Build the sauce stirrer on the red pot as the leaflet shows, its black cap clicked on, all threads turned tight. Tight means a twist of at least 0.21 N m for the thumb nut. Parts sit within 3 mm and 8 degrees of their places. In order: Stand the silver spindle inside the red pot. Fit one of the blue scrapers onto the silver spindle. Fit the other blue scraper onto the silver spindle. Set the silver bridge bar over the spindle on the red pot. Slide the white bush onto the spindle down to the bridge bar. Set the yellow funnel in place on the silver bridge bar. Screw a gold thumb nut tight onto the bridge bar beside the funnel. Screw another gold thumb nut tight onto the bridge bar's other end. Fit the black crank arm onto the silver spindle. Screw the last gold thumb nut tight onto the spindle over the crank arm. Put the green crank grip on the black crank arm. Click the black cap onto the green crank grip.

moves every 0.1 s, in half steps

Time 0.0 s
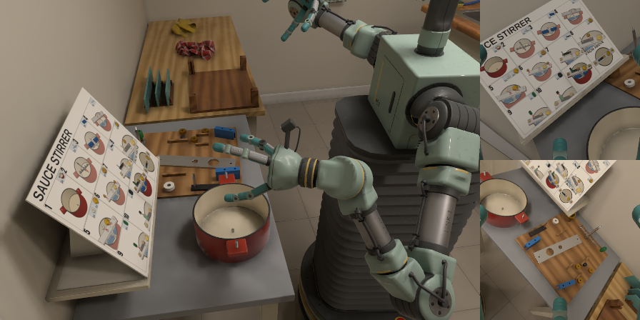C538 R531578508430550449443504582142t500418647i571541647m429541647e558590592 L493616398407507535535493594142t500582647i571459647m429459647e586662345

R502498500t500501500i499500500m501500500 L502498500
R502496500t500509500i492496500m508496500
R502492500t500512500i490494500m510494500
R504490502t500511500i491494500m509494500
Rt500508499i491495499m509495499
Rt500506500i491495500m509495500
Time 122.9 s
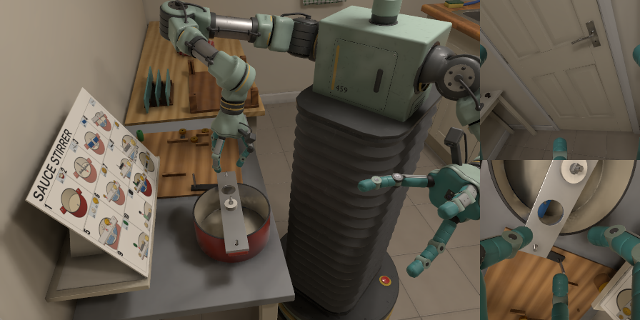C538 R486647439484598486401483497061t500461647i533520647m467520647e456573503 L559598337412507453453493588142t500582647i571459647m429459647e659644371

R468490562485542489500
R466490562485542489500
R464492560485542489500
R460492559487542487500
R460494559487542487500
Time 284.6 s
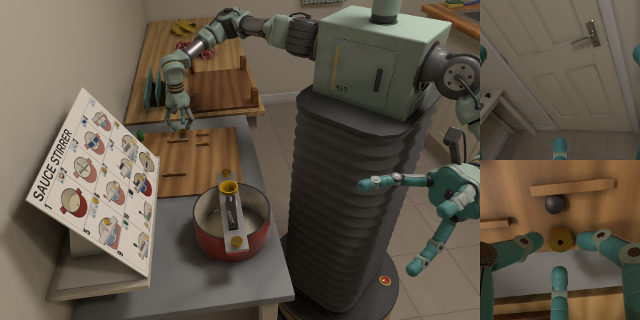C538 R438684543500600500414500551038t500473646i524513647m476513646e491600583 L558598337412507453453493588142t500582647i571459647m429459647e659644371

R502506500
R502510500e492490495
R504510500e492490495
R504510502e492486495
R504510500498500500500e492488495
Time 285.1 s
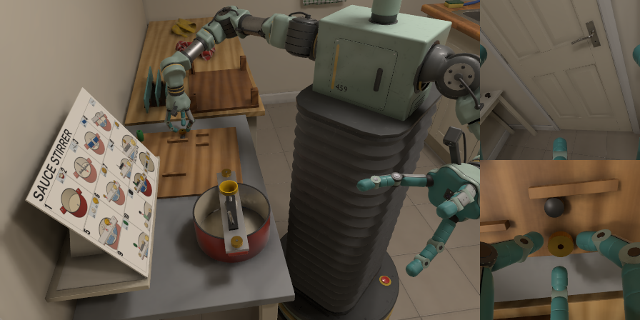C538 R438686543500600500414500551038t500473646i524513647m476513646e490599582 L558598337412507453453493588142t500582647i571459647m429459647e659644371

R502510502e492488495
R502512500e489490493
R502510500e489492493
R502510500e487492491
hold
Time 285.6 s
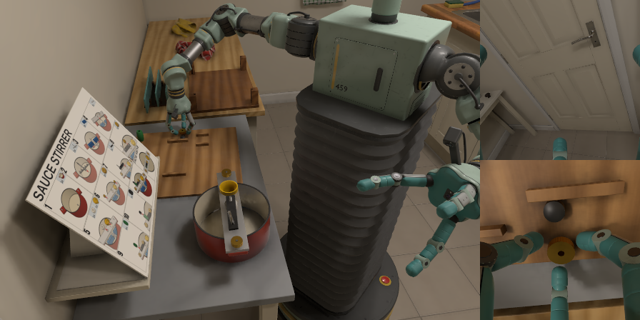C538 R438689543500600499414500551038t500473646i524513647m476513646e488597581 L558598337412507453453493588142t500582647i571459647m429459647e659644371

hold
hold
hold
Lt500485506i493504504m507504504
Lt500453511i476512509m523513509
Lt500423503i456522510m542525510
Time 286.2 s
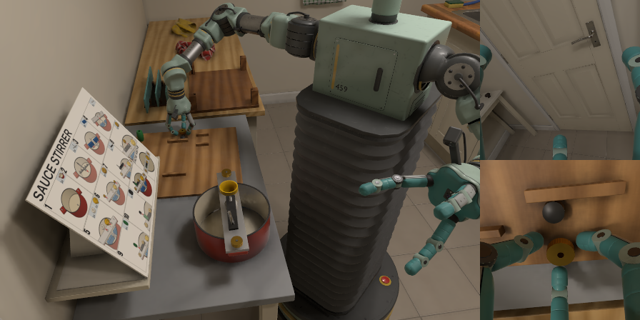C538 R438690543500600499414500551038t500473646i524513647m476513646e487596580 L558598337412507453453493588127t500565653i564463650m436463650e659644371

Lt500407481i450525505m548529505
Lt500429474i463518501m535521501
hold
hold
Lt500501500i495503497m505503497
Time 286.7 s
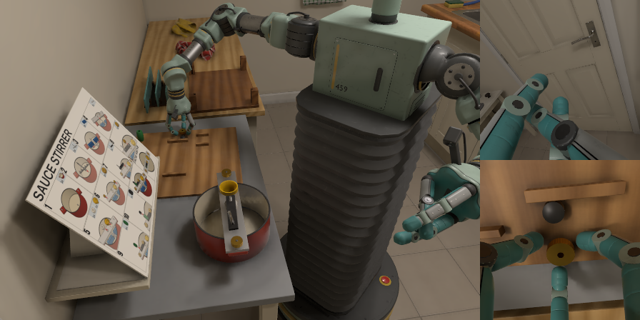C538 R438690543500600499414500551038t500473646i524513647m476513646e487596580 L558598337412507453453493588032t500468632i515486656m482490656e659644371

Lt500511508i495505487m506503487
Lt500524514i498505469m506502469
Lt500528514i505501460m498498461
Lt500518507i509497467m493496470
Lt500515507i504496479m497495481
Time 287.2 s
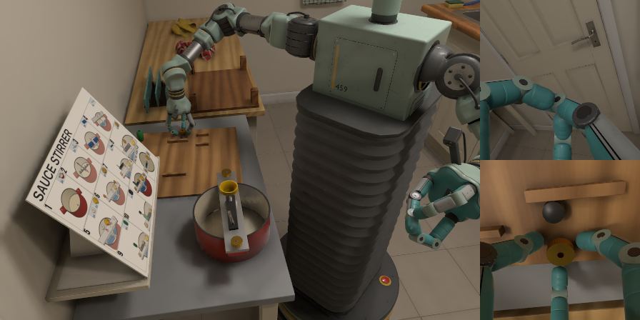C538 R438690543500600499414500551038t500473646i524513647m476513646e487596580 L558598337412507453453493588010t500492645i514493617m486494618e659644371

Lt500507502i503497495m498497490
Lt500504501i501499497m498498495
hold
L502498500i500500498
L500502496498500498500
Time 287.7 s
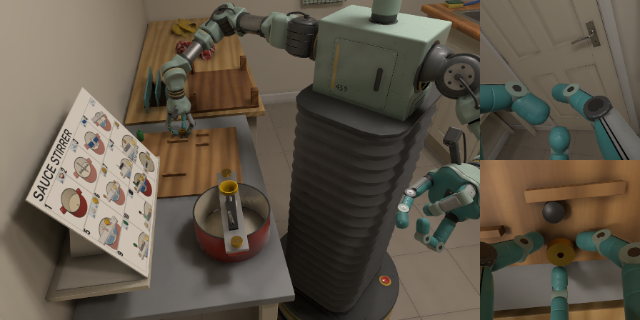C538 R438690543500600499414500551038t500473646i524513647m476513646e487596580 L558598337412507453453493588009t500499647i516490609m484490608e659644371

L497508492498502494500e492502497
L493514488495502490500e486504497
L489520483495504486500e480506495
L483526481493506482500e476508494
R502498500 L478534477491508479500e469508492
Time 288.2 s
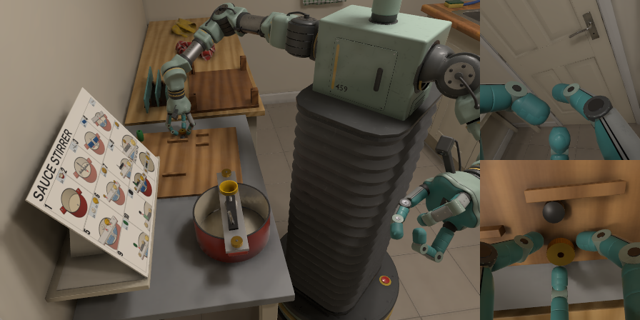C538 R438690543500600499414500551038t500473646i524513647m476513646e488596580 L556602334412513455454499589009t500500647i516490608m484490608e656645370

L472540478488510477500e463510492
L468544476484514475500e459510493
L463548478482518471500e453510493
L457554483482522469500e449508491
L451556487480528467500e443506490
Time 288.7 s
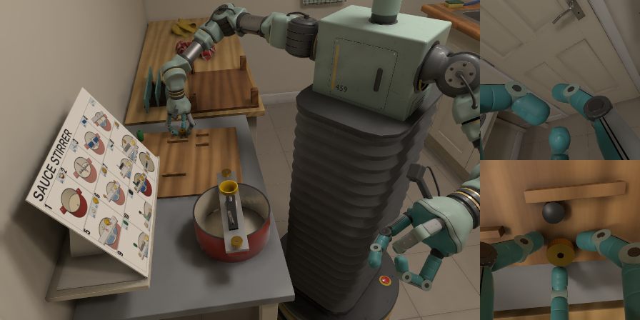C538 R438690543500600499414500551038t500473646i524513647m476513646e487596580 L548612330411526463467518593009t500500647i516490608m484490608e647647369

L445558494478534467500e439506490
L440558500474540470500e433504488
L436556508470546472500e431500488
L433554516468550474500e427498489
L429550525466556476500e423492489
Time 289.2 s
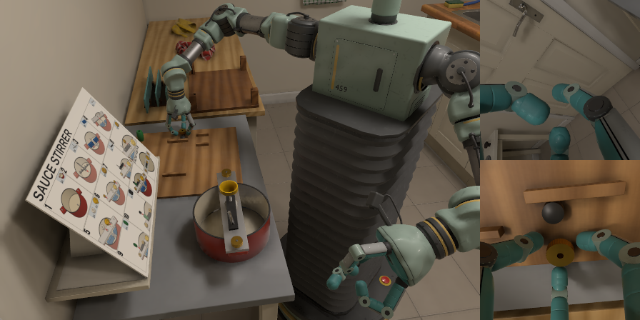C538 R438690543500600499414500551038t500473646i524513647m476513646e488596580 L534626331410541484502541591009t500500647i516490608m484490608e633648367

L426546535465562480500e419488489
L427540541463566484500e417484489
L427534549461570491500e417482491
L429528555460574495500e417478493
L432522559460576501500
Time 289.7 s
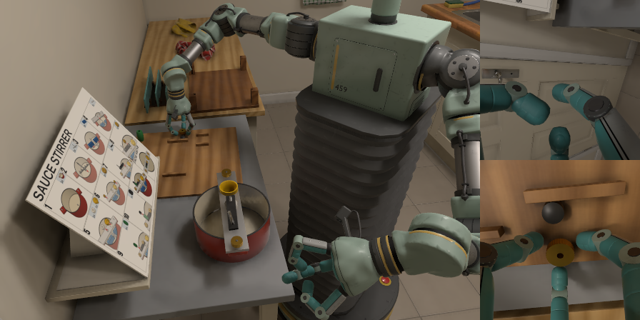C538 R438690543500600499414500551038t500473646i524513647m476513646e488596581 L517636341415551515548561563009t500500647i516490608m484490608e616645365

L436516562460576507500
L440510564461576513500
L444504566463574518500
L450498565465572522500e426464503
L454494565468570526500e430462503
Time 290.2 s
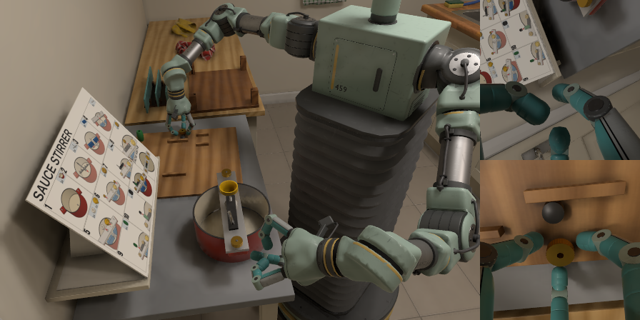C538 R438690543500600499414500551038t500473646i524513647m476513646e488596581 L504639356428552546563577510009t500500647i516490608m484490608e598638365

L460490561468566528500e434460502
L466488558472562530500e436460504
L469486554474558530500e440460508
L473484550478552530500e445462510
L477484546480548529500e449464511
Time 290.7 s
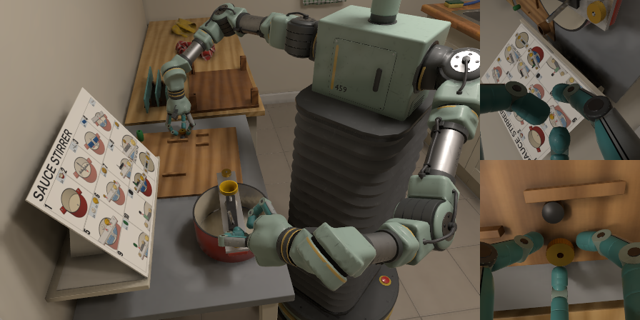C538 R438690543500600499414500551038t500473646i524513647m476513646e488596581 L496637369443550565539586467009t500500647i516490608m484490608e586630366

L483484541484544529500e455466511
L486484535486538527500e458468509
L490486529488532525500e464472508
L492488527489526521500e468478508
L493488520491522517500e474478508
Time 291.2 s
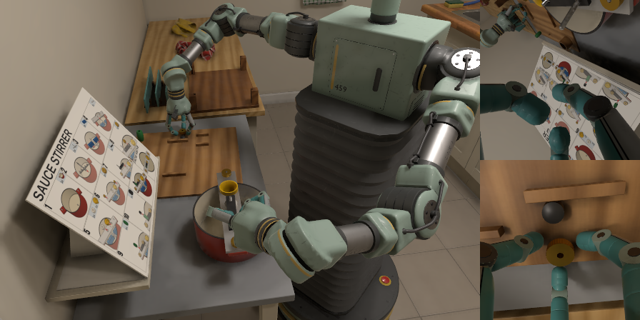C538 R438690543500600499414500551038t500473646i524513647m476513646e488596581 L492634376454548575509586451009t500500647i516490608m484490608e578624367

L497490516495516512500e478482505
L499492510497510508500
L500494506498506506500
hold
hold
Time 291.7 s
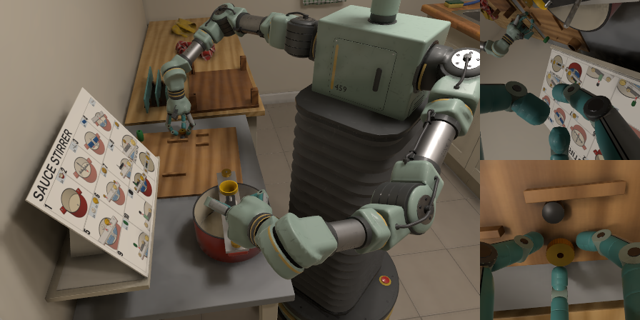C538 R438690543500600499414500551038t500473646i524513647m476513646e488596581 L491633379457547577500585448009t500500647i516490608m484490608e575622368

hold
hold
hold
L506496502
L508494501
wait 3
Rt500502500i497499500m502500500
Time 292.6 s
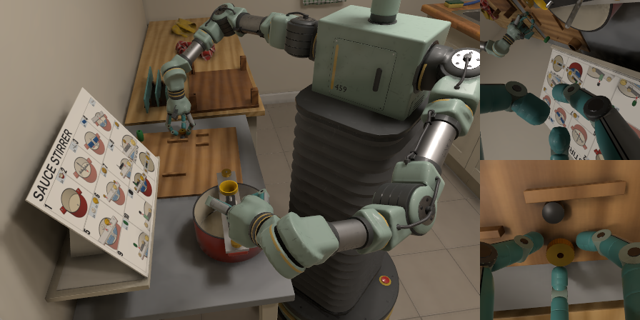C538 R438690543500600499414500551038t500473646i524513647m476513646e488596581 L491633379457547577499585448009t500500647i516490608m484490608e576623368

Rt500505500i495497500m504498500
hold
Rt500505500i495497500m504498500
Rt500505500i495497500m504498500
Rt500505500i495497499m504498500
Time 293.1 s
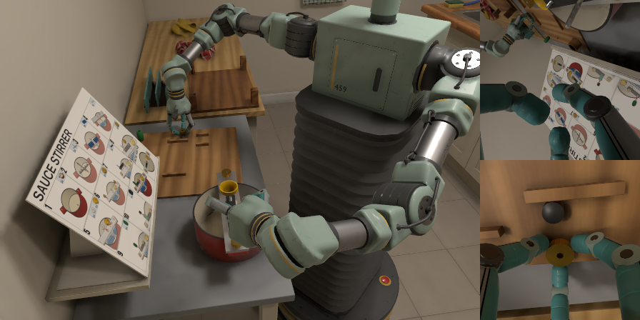C538 R438690543500600499414500551026t500479647i518510647m481511646e488596581 L491633379457547577499585448009t500500647i516490608m484490608e576623368

Rt500499500i499500499m504498500
Rt500504498i494497497m504498498
Rt500509496i488493494m510494495
Rt500510496i487492494m511494494
hold
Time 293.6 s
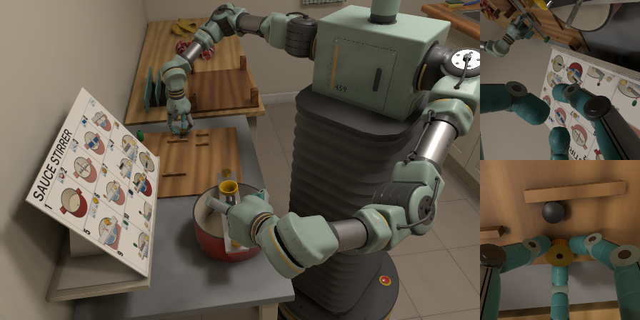C538 R438690543500600499414500551023t500481646i516509646m483510646e488596581 L491633379457547577499585448009t500500647i516490608m484490608e576623368

hold
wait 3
R504494502
hold
hold
hold
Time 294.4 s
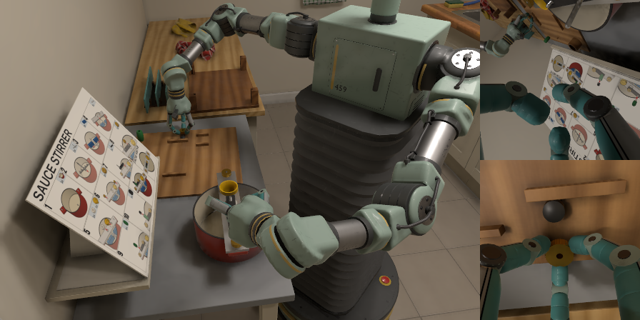C538 R438690543500600499414500551023t500481646i516509647m483510646e488596581 L491633379457547577499585448009t500500647i516490608m484490608e576623368

R502478500 L502510506
R504460496500498500500 L501524512
R512444475500492500500 L499544520
R525438450500484500500 L498554526
R533434424500476500500 L496562530
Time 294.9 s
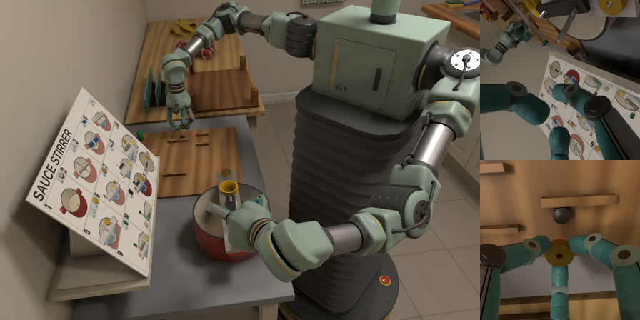C538 R440682540500600499412500548023t500481646i516509647m483510646e490595582 L491639382457547577499585448009t500500647i516490608m484490608e576627370

R540434407500472500500 L494562532
R543434397502468500500e468494474 L494556536
R543434395500468500500e462498466 L495548542
R543432395500468500500 L495538550
R545432397500468500500t500509496i489492494 L496528554
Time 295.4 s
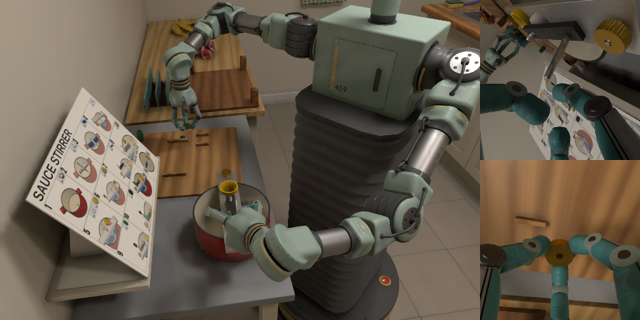C538 R448668518500600500404500526023t500481646i516509647m483510646e484594578 L489651390457547577499585448009t500500647i516490608m484490608e576636376

R545434397500468500500 L497520550
R545434397500468498500 L502514538
R545436395500468498500m510494495 L510506523
R545438395500466498500 L515502513
R547446393500466500500 L518498507
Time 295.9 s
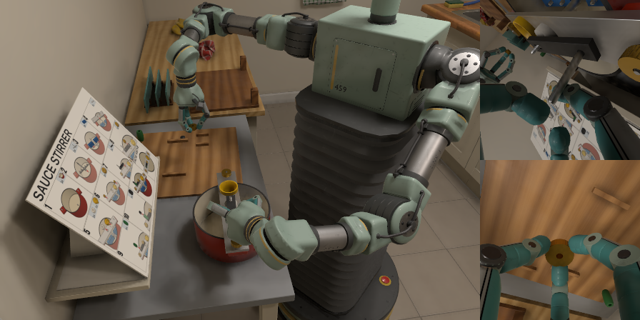C538 R458653493500600500400500499022t500481646i516509647m483510646e472590564 L489655398457547577499585448009t500500647i516490608m484490608e578642379

R547452393500468500500 L518498505
R549460389500468500500e443466392
R549466389500468500500e446468385
R549472387498468500500e454470377
R549478385498468500500
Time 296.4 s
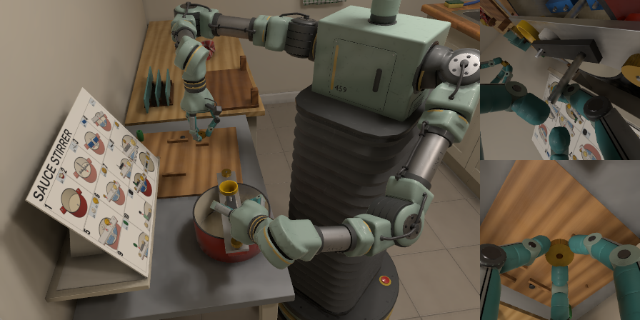C538 R468646468500600500403500475022t500481646i516509647m483510646e460584541 L491655398457547577499585448009t500500647i516490608m484490608e580644379

R551488384500468498500
R550492382500468500500
R552496380500468500500
R552496380498468500500
R552496382498468500500
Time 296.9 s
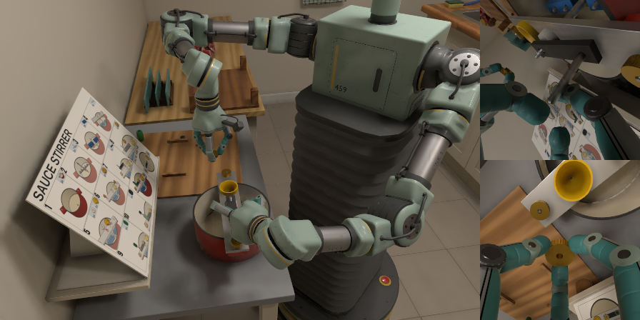C538 R479645442500600501412501452022t500481646i516509647m483510646e455581511 L491655398457547577499585448009t500500647i516490608m484490608e580644379

R550496382498466500500
R550498382498466500500
R549500387500468500500
R539512415500474500500
R525522448498480500500
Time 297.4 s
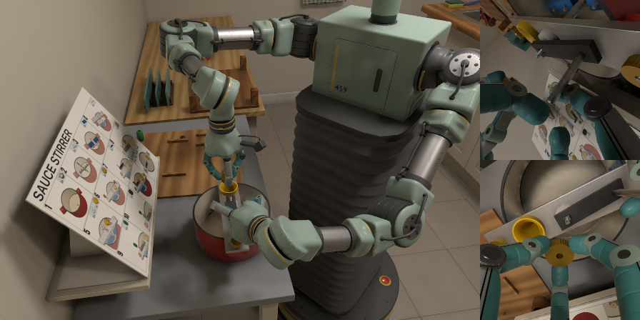C538 R488646419500600501426501433022t500481646i516509647m483510646e459579483 L491655398457547577499585448009t500500647i516490608m484490608e580644379

R511522479498488500500t500510495m511493494
R504510496t500509496i489493495m510494495
hold
hold
hold
R506504500
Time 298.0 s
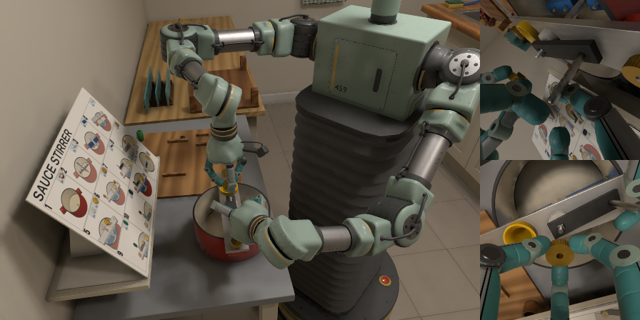C538 R489649417500600500428500430022t500481646i517509647m483510646e460581481 L491655398457547577499585448009t500500647i516490608m484490608e580644379

R508512497
R508520497
R506522498
R504516500
hold
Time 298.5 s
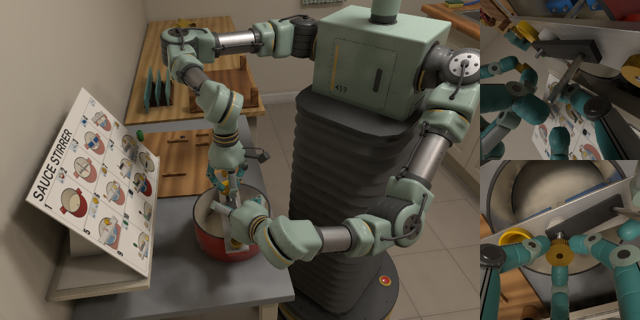C538 R490653417500600500428500430022t500481646i517509647m483510646e460584479 L491655398457547577499585448009t500500647i516490608m484490608e580644379

hold
hold
R504498502
R504502502
R504506502500500502500
R502508502
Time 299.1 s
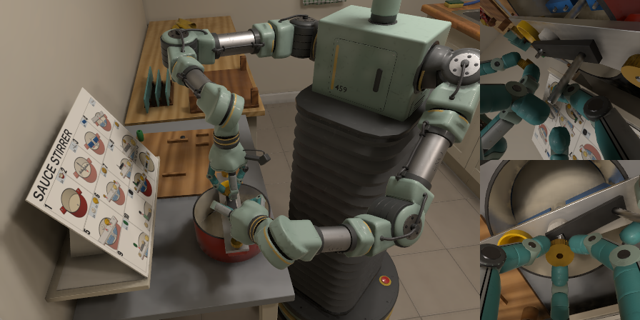C538 R490654417500600500428500430022t500481646i517509647m483510646e460584479 L491655398457547577499585448009t500500647i516490608m484490608e580644379

R502510502
R502510500
R502512500
R504510500
R504512502
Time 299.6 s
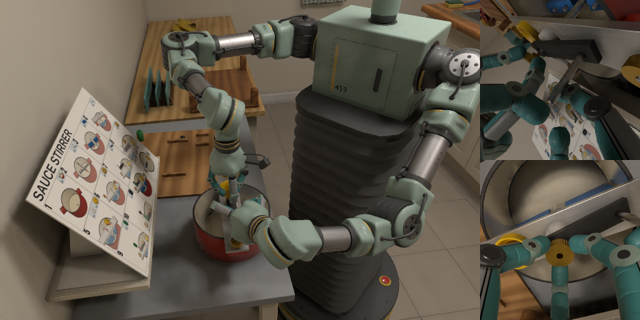C538 R490657417500600500428500430022t500481646i517509647m483510646e460586479 L491655398457547577499585448009t500500647i516490608m484490608e580644379

R504510502
R502510502
R502506502
hold
R502496502t500511496i487491493m512493494
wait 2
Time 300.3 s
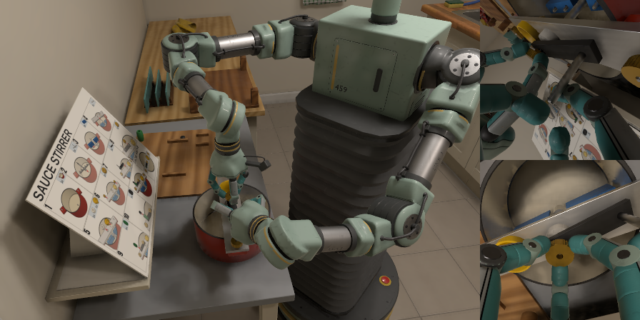C538 R490659417500600500428500430022t500481646i516509647m483510646e460587479 L491655398457547577499585448009t500500647i516490608m484490608e580644379

Rt500511495
hold
hold
R502498502500544500500t500509496i489492494m510494495
R502498500500588500500
R502498500500622500500m510493495
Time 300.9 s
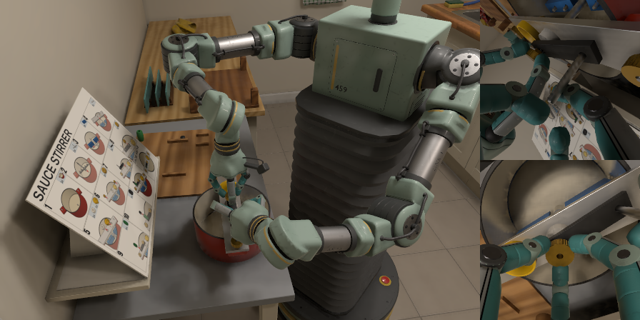C538 R490659417500600500415500447022t500481646i517508647m483510646e460588479 L491655398457547577499585448009t500500647i516490608m484490608e580644379

R502498500500630500500i488493494
R502498502500632502500t500510495i487492493m511492494
R502498502500632502500t500512494i485492492m513491493e502542500
R504498502500632502500t500513494i484491491m514490492
R504498502500632500500
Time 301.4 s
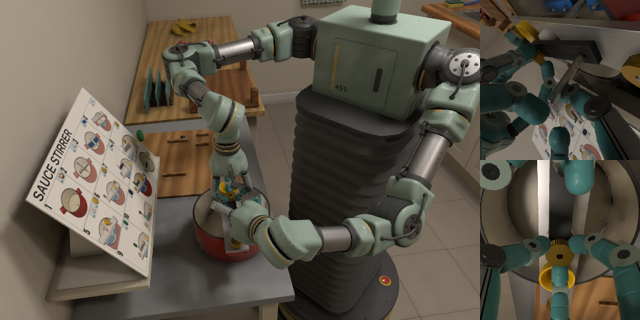C538 R490659417500600501409499542022t500481646i516509647m483510646e460596480 L491655398457547577499585448009t500500647i516490608m484490608e580643379

R502498502500632500500i484490491
R504498502500632500500
R504498502500632500500
R504498500500632500500
R504498500500632500500
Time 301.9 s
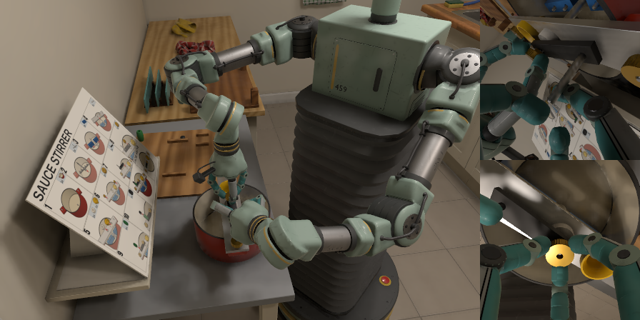C538 R490659417500600500477500597022t500481646i516509647m483510646e460603480 L491655398457547577499585448009t500500647i516490608m484490608e580643379

R504498500500632502500e508542497
R504498502500632502500
R504498500500632500500e508532495
R504498500500632500500e506516496
R504498500500632500500e504508496
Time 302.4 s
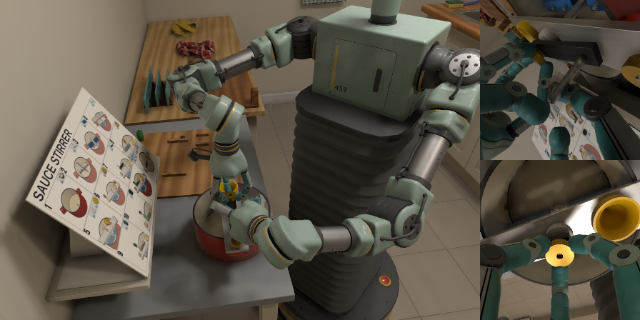C538 R490659417500600500576500565022t500481646i517508647m483510646e462610480 L491655398457547577499585448009t500500647i516490608m484490608e580644379

R504498500500632500500e502504498
R504498500500632500500e502504498
R502496500500632500500e500502500
R502498500500632500500e502504498
R502498500500632500500e502506498
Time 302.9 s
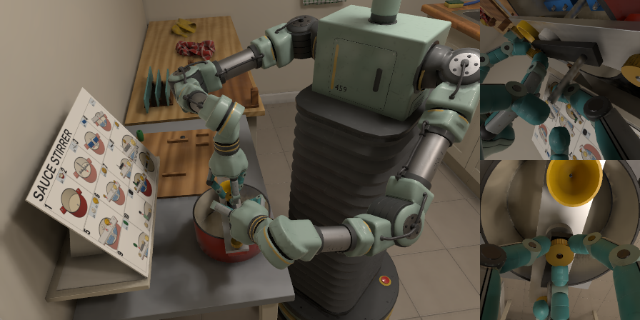C538 R490659417500600500596500471022t500481646i517508647m483510646e462611480 L491655398457547577499585448009t500500647i516490608m484490608e580644379

R502498502500632500500e502504498
R502498502500632500500 Lt500501499
R502498502500624500500t500510496i487494494m511493495
R502498500500588500500t500503498i496498498m504497498
Rt500499500i501500500m499500500
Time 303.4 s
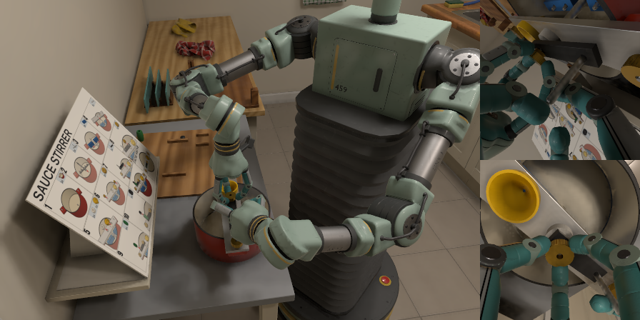C538 R490659417500600500534500406023t500481646i517509647m483510646e463614480 L491655398457547577499585448009t500500646i516490608m484490608e580644379

R502498500500514500500t500498500i502501500m498501500 Lt500500501
Rt500497500i502501500m497501500
Rt500497500i502502500m497501500
Rm498501500
Ri503502500
